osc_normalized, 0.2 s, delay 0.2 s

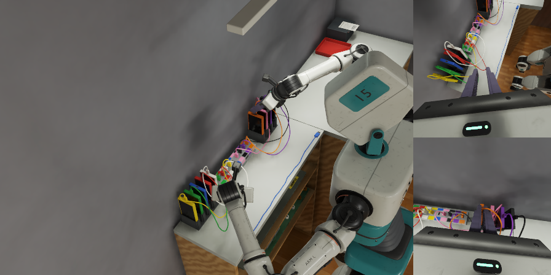R 600 -190 186, 64 0 -77, 0 -100 0, 6. L 421 257 230, 27 -49 -83, -89 -45 -3, 24. Base. Camera -141 1035 1544, 44 -53 -72, -83 -55 -11

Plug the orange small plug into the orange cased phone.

[-0.005, 0.001, -0.028, 0.000, 0.000, 0.000, 1.00, 0.000, 0.000, 0.000, 0.000, 0.000, 0.000, 0.63, 0.000, 0.000, 0.000]
